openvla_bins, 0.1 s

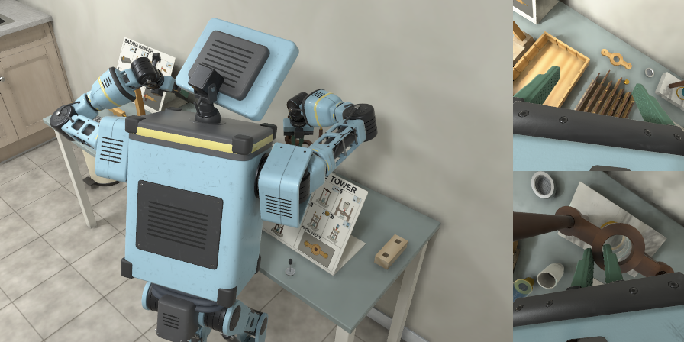R 159 -104 1833, 2 65 76, 100 -3 -1, 16. L -320 -300 1771, 28 17 94, 93 21 -31, 110. Base. Camera 1207, -3 -79 -61

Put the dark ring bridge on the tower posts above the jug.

128 128 128 128 128 128 72 128 128 128 128 128 128 255 128 128 128
